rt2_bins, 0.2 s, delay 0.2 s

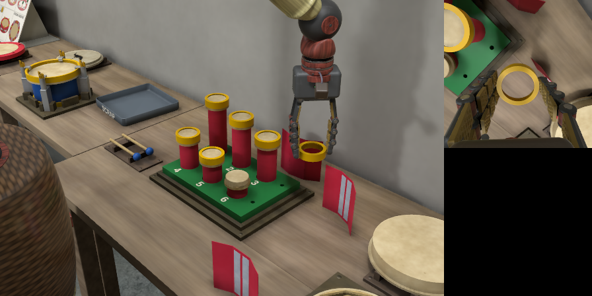R 709 -173 173, 1 0 -100, 83 -55 1, 60. Base. Camera 12 -890 732, 47 73 -50, 83 -55 -2

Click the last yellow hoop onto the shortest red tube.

0 98 152 121 127 128 132 156 128 128 128
